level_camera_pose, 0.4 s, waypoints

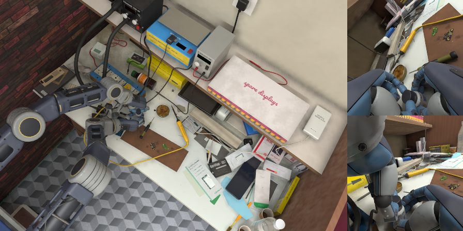R -29 1232 573, 35 53 78, 91 -1 -41, 20, tips 13 24 104, 20 57 105, 6 56 105, -8 36 47. L -25 1213 582, 0 100 0, -100 0 -10, 9, tips 14 -23 90, 15 -53 91, 5 -36 60, -9 -34 53. Camera 1248, 10 90 42, 99 -11 0
R493808393535553578591499459020t500500500i500500500m500500500r500500500 L494803396500600500400500490009t500500500i500500500m500500500r500500500

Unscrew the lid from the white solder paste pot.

R492809393534553578592500460005t500522492i499488496m499491497 L494803395500600500413500451000t501493498i501507498m500500496r500500497
